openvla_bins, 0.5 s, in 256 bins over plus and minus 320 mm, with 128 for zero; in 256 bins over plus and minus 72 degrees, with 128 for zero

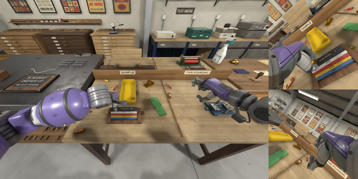R 306 8 457, -26 21 94, -33 -94 12, 28, tips 16 17 107, 16 76 108, 6 43 74, -10 40 66. L -105 101 515, -1 75 66, 0 66 -75, 15, tips 16 -30 124, 24 -61 125, 6 -61 125, -10 -41 62. Base. Head 0 42. Camera 1364, 0 -74 -67

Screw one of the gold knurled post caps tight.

128 128 128 128 128 128 75 128 128 128 128 128 128 128 128 128 128 128 128 129 128 128 127 188 182 1 128 128 128 128 128 128 128 128 128 128 127 127 128 128 128 128 128
